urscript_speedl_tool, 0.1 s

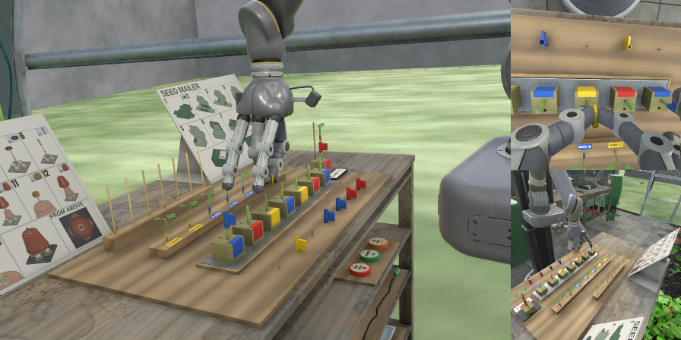R 4 249 889, -6 99 -11, -48 -13 -87, 0, tips 0 -12 175, 30 98 176, 0 9 177, -30 98 176. Camera 381, -2 26 96, 100 8 0

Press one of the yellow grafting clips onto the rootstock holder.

speedl(in_tool([-0.008, -0.020, 0.028, 0.00, 0.00, 0.00]), a=5)
rq_move(254)
set_thumb([0.000, 0.000, 0.000])
set_index([0.000, 0.000, 0.000])
set_middle([0.000, 0.000, 0.000])
set_ring([0.000, 0.000, 0.000])
